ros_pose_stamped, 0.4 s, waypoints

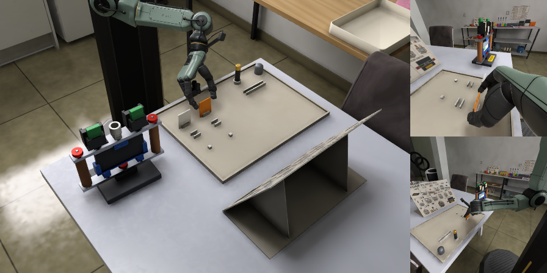R 347 307 831, 44 37 -82, 62 -78 -2, 38, tips 19 17 149, 19 95 150, 8 52 90, -13 48 80. Base. Camera 1455 265 1778, -70 3 -71, 4 100 1
pose: {position: {x: 0.3466, y: 0.3069, z: 0.8315}, orientation: {x: -0.901, y: -0.310, z: -0.281, w: 0.111}}
gripper: {position: 0.0377}
thumb: {thumb_x: 0.0193, thumb_y: 0.0170, thumb_z: 0.1489}
index: {index_x: 0.0192, index_y: 0.0952, index_z: 0.1501}
middle: {middle_x: 0.0078, middle_y: 0.0522, middle_z: 0.0896}
ring: {ring_x: -0.0134, ring_y: 0.0483, ring_z: 0.0798}
base: {forward: 0.0000, left: 0.0000, turn_left: 0.000}

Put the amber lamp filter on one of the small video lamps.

pose: {position: {x: 0.3466, y: 0.3069, z: 0.8316}, orientation: {x: -0.902, y: -0.310, z: -0.281, w: 0.111}}
gripper: {position: 0.0310}
thumb: {thumb_x: 0.0193, thumb_y: 0.0220, thumb_z: 0.1489}
index: {index_x: 0.0192, index_y: 0.0902, index_z: 0.1501}
middle: {middle_x: 0.0078, middle_y: 0.0522, middle_z: 0.0891}
ring: {ring_x: -0.0135, ring_y: 0.0482, ring_z: 0.0792}
base: {forward: 0.0002, left: 0.0000, turn_left: 0.000}
